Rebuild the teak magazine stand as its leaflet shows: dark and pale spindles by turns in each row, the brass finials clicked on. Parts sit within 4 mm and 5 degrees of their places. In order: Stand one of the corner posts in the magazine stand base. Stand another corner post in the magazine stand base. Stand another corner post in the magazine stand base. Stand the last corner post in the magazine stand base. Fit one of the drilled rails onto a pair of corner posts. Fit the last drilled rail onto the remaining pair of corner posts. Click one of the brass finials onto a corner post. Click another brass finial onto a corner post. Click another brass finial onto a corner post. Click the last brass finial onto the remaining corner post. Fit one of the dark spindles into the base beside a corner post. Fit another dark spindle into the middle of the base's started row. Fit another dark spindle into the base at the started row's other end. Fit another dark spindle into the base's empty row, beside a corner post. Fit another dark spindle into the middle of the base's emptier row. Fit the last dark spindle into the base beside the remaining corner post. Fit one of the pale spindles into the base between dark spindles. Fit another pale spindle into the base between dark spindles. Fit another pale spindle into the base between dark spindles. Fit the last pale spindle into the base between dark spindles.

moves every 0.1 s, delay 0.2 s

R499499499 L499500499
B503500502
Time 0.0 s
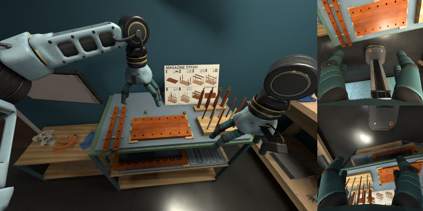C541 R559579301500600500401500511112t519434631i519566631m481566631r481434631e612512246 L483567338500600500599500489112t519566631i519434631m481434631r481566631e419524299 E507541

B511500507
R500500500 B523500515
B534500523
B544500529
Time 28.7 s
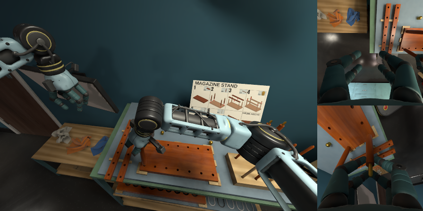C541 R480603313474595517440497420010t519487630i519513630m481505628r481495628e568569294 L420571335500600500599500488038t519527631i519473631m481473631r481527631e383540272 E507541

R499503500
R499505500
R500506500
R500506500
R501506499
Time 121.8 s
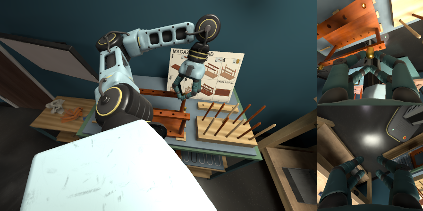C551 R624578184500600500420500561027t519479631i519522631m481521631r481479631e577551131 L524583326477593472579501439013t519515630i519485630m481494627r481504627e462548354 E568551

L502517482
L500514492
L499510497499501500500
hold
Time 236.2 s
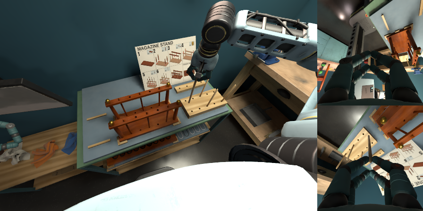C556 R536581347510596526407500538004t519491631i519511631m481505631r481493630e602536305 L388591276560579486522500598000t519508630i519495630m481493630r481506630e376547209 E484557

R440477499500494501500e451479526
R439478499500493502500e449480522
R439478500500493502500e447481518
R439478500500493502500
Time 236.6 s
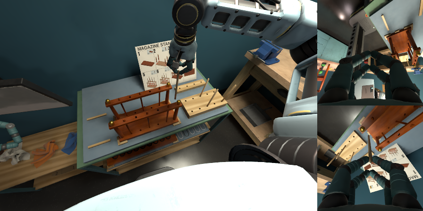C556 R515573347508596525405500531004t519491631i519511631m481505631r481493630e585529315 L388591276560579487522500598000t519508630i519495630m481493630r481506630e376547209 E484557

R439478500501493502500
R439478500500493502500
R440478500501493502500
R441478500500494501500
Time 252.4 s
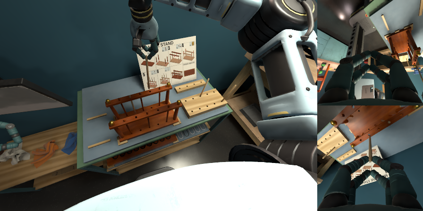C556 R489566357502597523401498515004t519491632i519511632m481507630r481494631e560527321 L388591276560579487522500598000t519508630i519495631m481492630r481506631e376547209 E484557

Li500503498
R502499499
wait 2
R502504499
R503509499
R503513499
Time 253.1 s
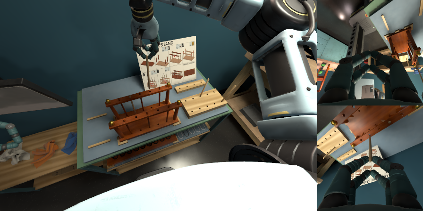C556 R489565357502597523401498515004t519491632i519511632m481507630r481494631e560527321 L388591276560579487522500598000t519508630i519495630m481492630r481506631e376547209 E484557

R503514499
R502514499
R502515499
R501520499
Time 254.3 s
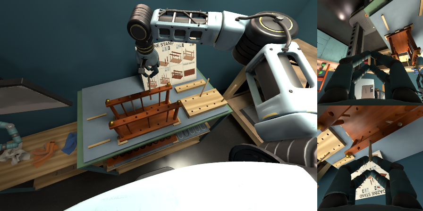C556 R489595357503597523401500515004t519491632i519511632m481507630r481494630e561539324 L388591276560579487522500598000t519508630i519495630m481492630r481506631e376547209 E484557

R501524498t500508496m500492496r500508496
R501514498
R502508499t500506498i500490496m500495498r500505498
Rt500504499i500492497m500498499r500503499
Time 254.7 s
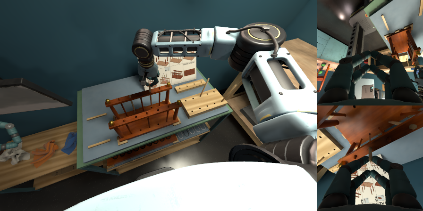C556 R489606357503597523401499515003t519491631i519511632m481506630r481494630e561543324 L388591276560579487522500598000t519508630i519495630m481492630r481506631e376547209 E484557

hold
Rt500505498m500497499
hold
hold
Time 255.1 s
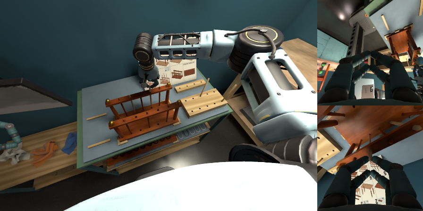C556 R489607357503597523401499515004t519490632i519511632m481507630r481494631e561543324 L388591276560579487522500598000t519508630i519495630m481492630r481506631e376547209 E484557

R501502499501500500500
R500506499
R500509499
R501510499
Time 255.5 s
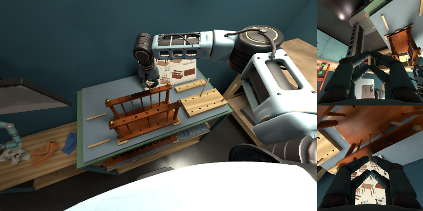C556 R489608357503597524401499515004t519491632i519511632m481507630r481494631e561543324 L388591276560579487522500598000t519508630i519495630m481492630r481506631e376547209 E484557

R501510499 Lr500497499
R502509499
R501507499
R501504499 Lr500497498
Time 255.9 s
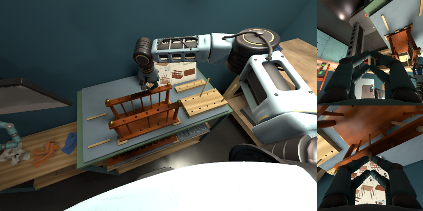C556 R489612357503597524401499515004t519491632i519511632m481507631r481494631e560545324 L388591276560579487522500598000t519508630i519495630m481492630r481506631e376547209 E484557

R501502499
Rt500504499i500494498m500498499r500502499
Rt500501500i500498500m500499500r500501500
Rt500499500i500501500m500501500r500499500
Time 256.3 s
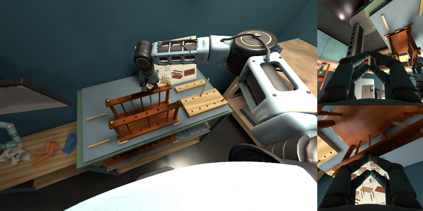C556 R489613357503597524401499515004t519491632i519511632m481507631r481494631e560546324 L388591276560579487522500598000t519508630i519495630m481492630r481506630e376547209 E484557

Rt500497500i500503500m500503500r500497500 Lr500497499
Rt500495500i500505500m500505500r500495500
Rt500492499i500507499m500508500r500491500
Rt500494499i500504499r500492500 Li500504499
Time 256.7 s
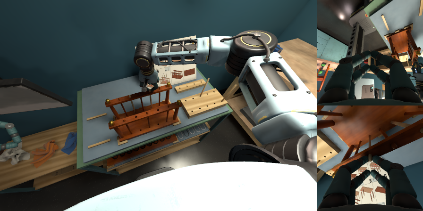C556 R489613357503597524401499515008t519488632i519513633m481509631r481492631e560546324 L388591276560579487522500598000t519508630i519495630m481492630r481506630e376547209 E484557

Rt500497499m500505500r500494500
Ri500500499
Rt500501500i500499499
Rr500499500
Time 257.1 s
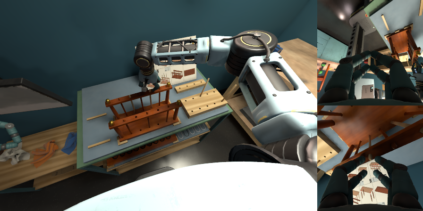C556 R489613357503597524401499515019t519482631i519518632m481516631r481485631e560546324 L388591276560579487522500598000t519508630i519495631m481493630r481506630e376547209 E484557

hold
hold
R502491500
R503482500
R510471502500501500500
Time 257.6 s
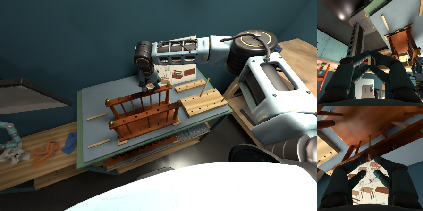C556 R489613357503597524401499515017t519483631i519517631m481517631r481483631e560546324 L388591276560579487522500598000t519508630i519495631m481493630r481506630e376547209 E484557

R520467503500502500500
R537472508500504500500e529487495
R552483512500507500500e539491492 Li500503498
R563492515499510499500e544496489
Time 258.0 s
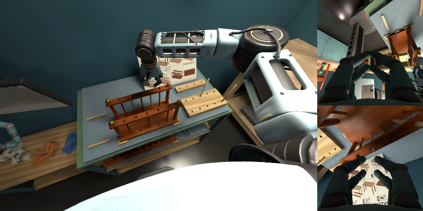C556 R494603359503597524401499517017t519483631i519517631m481517631r481483631e566542323 L389591276560579487522500598000t519508630i519495631m481493630r481506630e376547209 E484557

R567496516499512499500e543499487 Lr500496498
R568496516499514499500e541500485 Lm500504499r500496499
R568497516499515500500e539500483
R568497515499515500500
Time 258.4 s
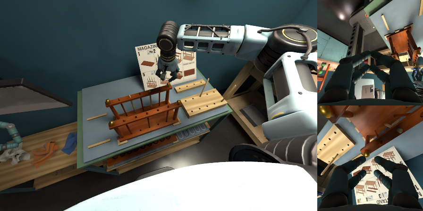C556 R516601365506597523404499530017t519483631i519517631m481517631r481483631e581541319 L388591276560579487522500598000t519508630i519495630m481493630r481506630e376547209 E484557

R568497515498515500500
R568496515499515499500 Lm500504498
R568497516499515499500 Lr500496498
R567497515499514499500
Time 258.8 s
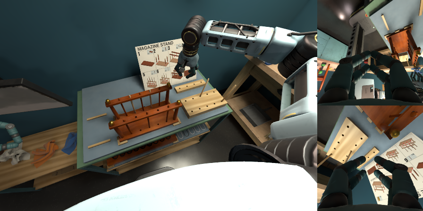C556 R539600370510598520411499546017t519483631i519517631m481517631r481483631e594542313 L388591276560579487522500598000t519508630i519495630m481493631r481506631e376547209 E484557

R567498515499513500500
R563505514499510500500e516502486
R556515513500508500500
R541530509500505499500
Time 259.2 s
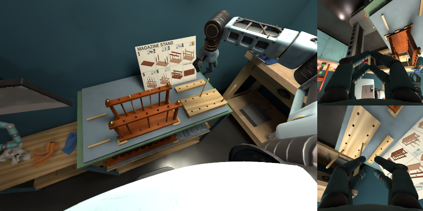C556 R562600376512598517420500559017t519483631i519517631m481517631r481483631e602544306 L388591276560579487522500598000t519508630i519495630m481493630r481506630e376547209 E484557

R526540505
R512538502
R504529501
R500518499
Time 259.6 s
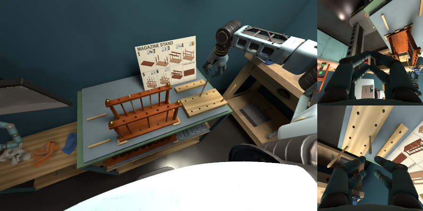C556 R573611379514598515422501563017t519483631i519517631m481517631r481483631e604547305 L388591276560579487522500598000t519508630i519495630m481493630r481506630e376547209 E484557

R499510498 Lr500497499
Lm500503499
R500501499
Lr500497498
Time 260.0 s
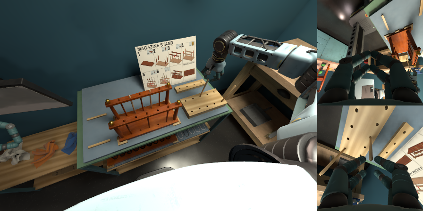C556 R573616379514598516422501563017t519483631i519517631m481517631r481483631e604548305 L388591276560579487522500598000t519508630i519495630m481493630r481506631e376547209 E484557

Lm500503498
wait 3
R500500499
hold
hold
R499499499t500505500i500496500m500496500r500505500
hold
R499499499t500505500i500496500m500496500
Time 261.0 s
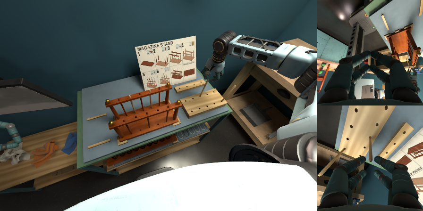C556 R573616379514598516422501563016t519484631i519516631m481516631r481484631e603548305 L388591276560579487522500598000t519508630i519495630m481493630r481506630e376547209 E484557

Rt500505500i500496500m500496500r500505500
Rt500505500i500496500m500496500r500505500
Rt500505500i500496500m500496500r500505500
Rt500500499i500501500m500496500r500505500
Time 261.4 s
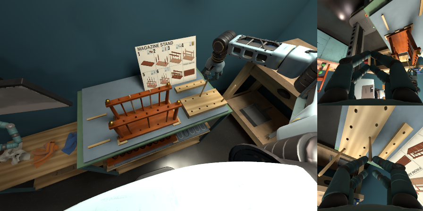C556 R572616379514598516422501563006t519490632i519513631m481511631r481490631e603548306 L388591276560579487522500598000t519508630i519495630m481493630r481506630e376547209 E484557

Rt500499499m500496500r500505500
Ri500500499m500496500
Rt500502500i500497499m500499500r500501500
Rt500505498i500492497m500495497r500506497
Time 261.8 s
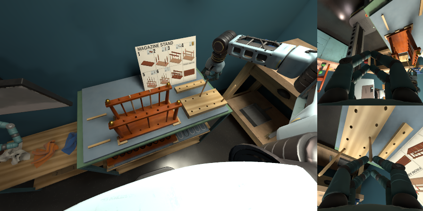C556 R572616379514598516422501563008t519489631i519514631m481508631r481494631e603548306 L388591276560579487522500598000t519508630i519495630m481493630r481506630e376547209 E484557

R500498499t500508497i500488496m500491495r500509495
R500493499r500509495 Li500504499
R500484500
R500469500
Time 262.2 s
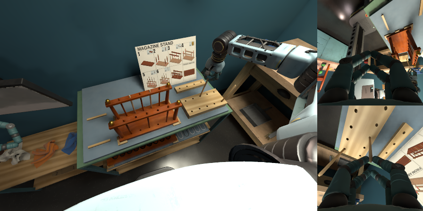C556 R572616379514598516422501563004t519491631i519512631m481507630r481495631e603548306 L388591276560579487522500598000t519508630i519495630m481493630r481506630e376547209 E484557

R499455499
R491446495500499500500e499484500
R482445489500497500500e498484501
R468453481500492500500e498485500
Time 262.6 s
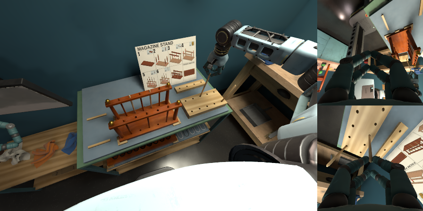C556 R571603379513598516422500563004t519491631i519512631m481507630r481495630e604545305 L388591276560579487522500598000t519508630i519495631m481493630r481506630e376547209 E484557

R456462473500488500500e496487502
R448471468500484500500
R445475467500481500500
R445478466500479500500
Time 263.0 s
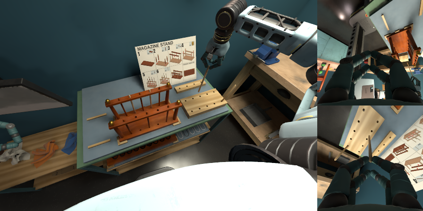C556 R558588372511598519415500553004t519491631i519512631m481507630r481495630e604540305 L388591276560579486522500598000t519508630i519495631m481493630r481506630e376547209 E484557

R445479467500477500500
R446480467500477501500 Li500503498
R447480468500476501500
R449481468500476501500e481487512
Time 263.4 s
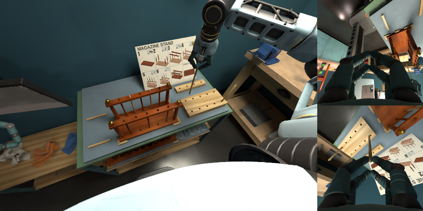C556 R540581361507597522404500529004t519491631i519512631m481507630r481495630e600537307 L388591276560579487522500598000t519508630i519495631m481493630r481506630e376547209 E484557

R450481468500476501500e479485512
R450481468500476501500
R450481468499476501500
R449481468500476501500
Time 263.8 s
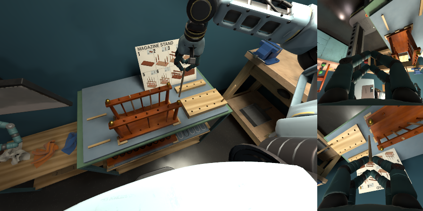C556 R524575351501597523400500505004t519491631i519512631m481507630r481495630e595534310 L388591276560579486522500598000t519508630i519495630m481493630r481506630e376547209 E484557

R449480468500476501500 Lm500504499
R447480466500476501500e465485512
R447480465500476501500e462483510
R446479464500478502500e458483509
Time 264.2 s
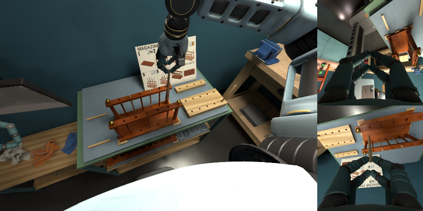C556 R504567339493597523404500474004t519491631i519512631m481507630r481495630e583528316 L388591276560579486522500598000t519508630i519495630m481493630r481506630e376547209 E484557

R446479464499479502500e456484507
R447480465499482502500
R450484467499484501500
R458495471500488501500
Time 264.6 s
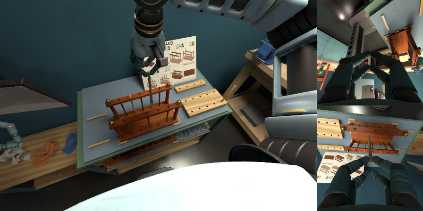C556 R486560327487597520413499450004t519491631i519512631m481507630r481495630e568522318 L388591276560579487522500598000t519508630i519495630m481493630r481506630e376547209 E484557

R468507477500492501500
R481517486
R491519493
R498515497
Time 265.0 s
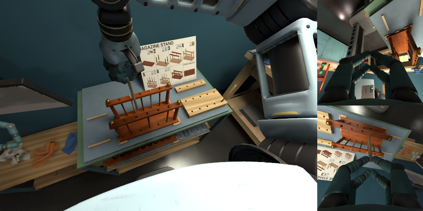C556 R473561319485597519419499441004t519491631i519512631m481507630r481495630e557521319 L389591276560579487522500598000t519508630i519495630m481493630r481506630e376547209 E484557

R500510498
Lm500503499
hold
hold
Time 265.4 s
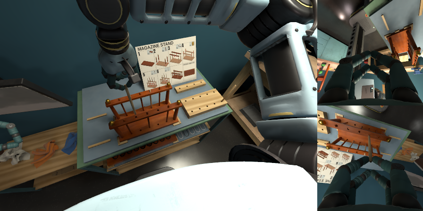C556 R472565318484597518419498441004t519491631i519512631m481507630r481495630e555523319 L389591276560579487522500598000t519508630i519495630m481493630r481506630e376547209 E484557

R502500499
hold
hold
R501504499
R500509498
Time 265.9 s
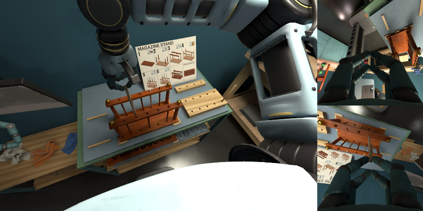C556 R472566318484597518419498441004t519491631i519512631m481507630r481495630e556523319 L389591276560579487522500598000t519508630i519495630m481493630r481506630e376547209 E484557

R500513498e499502501
R501514499
R501513499
R502515499
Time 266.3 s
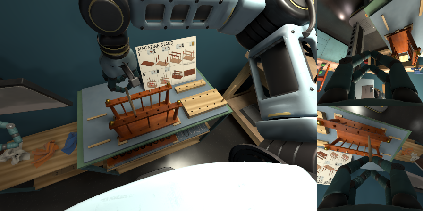C556 R471569317484597518419498441004t519491631i519512631m481507630r481495630e555524320 L389591276560579487522500598000t519508630i519495630m481493630r481506630e376547209 E484557

R503520499500500501500 Lr500496499
R503527500
R503535500500500501500
R503542500
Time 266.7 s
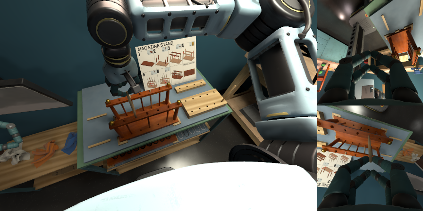C556 R472575318484597518419498441004t519491631i519512631m481507630r481495630e556527321 L389591276560579487522500598000t519508630i519495630m481493630r481506630e376547209 E484557

R503549500499500501500e500520505
R502553499
R501551499500500501500
R502545499
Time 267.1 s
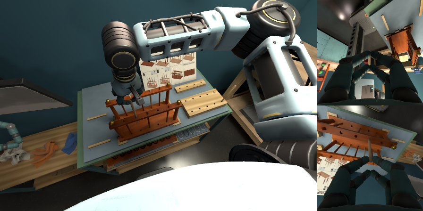C556 R472590318483597518419497441004t519491631i519512631m481507630r481495630e556533323 L389591276560579487522500598000t519508630i519495630m481493631r481506630e376547209 E484557

R502534499
R502524499
R501514499
R501508499
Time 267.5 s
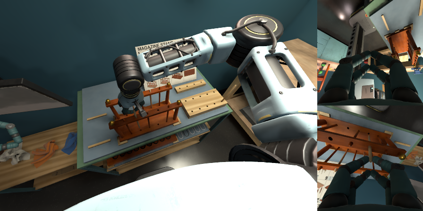C556 R472605318483597518419497441004t519491631i519512631m481507630r481495630e555539324 L389591276560579487522500598000t519508630i519495630m481493631r481506631e376547209 E484557

hold
hold
hold
hold
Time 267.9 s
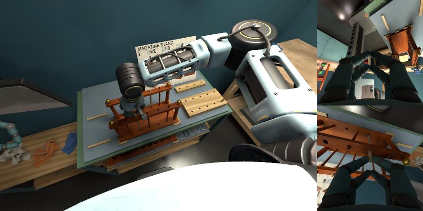C556 R472608318483597518419496441004t519491631i519512631m481507630r481495630e555541324 L389591276560579487522500598000t519508630i519495630m481493631r481506631e376547209 E484557

hold
R502499499
hold
hold
R502500500
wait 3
R501504499
R501508498500500499500
R501512498
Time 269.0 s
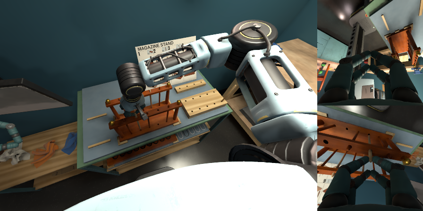C556 R472608318483597518419497441004t519491631i519512631m481507630r481495630e555541324 L389591276560579487522500598000t519508630i519495630m481493631r481506631e376547209 E484557

R501512499
R501511499
R501508500
hold
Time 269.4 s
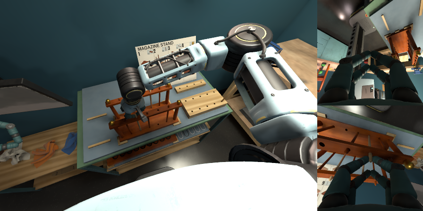C556 R472613318484597518419497441004t519491631i519512631m481507630r481495630e554543324 L389591276560579487522500598000t519508630i519495630m481493631r481506631e376547209 E484557

Rt500504498i500492496m500494497r500506497 Lt500497499
Rt500501499i500497499m500498499r500502499
Rt500499500i500501500m500501500r500499500
Rt500497500i500503500m500503500r500497500
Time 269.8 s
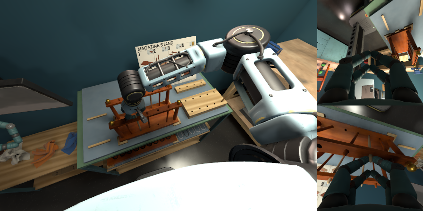C556 R472614318484597518419497441005t519491631i519512631m481507630r481495630e554543324 L389591276560579487522500598000t519508630i519495630m481493631r481506631e376547209 E484557

Rt500495500i500505500m500505500r500495500
Rt500493500i500507500m500508500r500491500
Rt500495500i500504500r500491500 Lt500498499
Ri500501500m500505501
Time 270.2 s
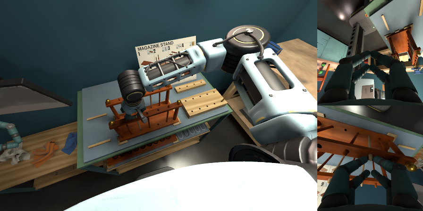C556 R472614318484597518419497441014t519486631i519516631m481512630r481490631e554543324 L389591276560579487522500598000t519508630i519495630m481493631r481506631e376547209 E484557

hold
hold
Rm500501500
R502499499
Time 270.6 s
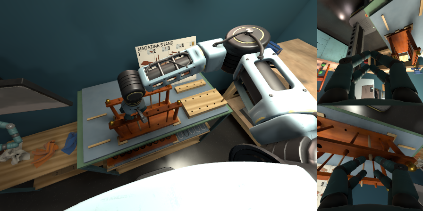C556 R472614318484597518419497441018t519483631i519517631m481516631r481483631e554543324 L389591276560579487522500598000t519508630i519495630m481493631r481506631e376547209 E484557

R502493499
R502484499e501489499
R507469501
R514458504
R529460509500503500500
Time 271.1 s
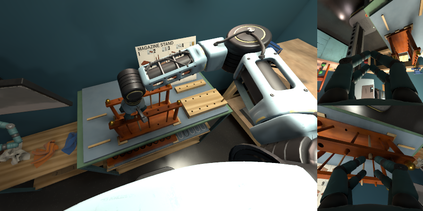C556 R472611318484597518419497441018t519483631i519517631m481517631r481483631e555540324 L389591276560579487522500598000t519508630i519495630m481493631r481506631e376547209 E484557

R544470515500507500500
R556484520500511500500
R563493522500514500500e558500486
R565499523500516499500e558503482
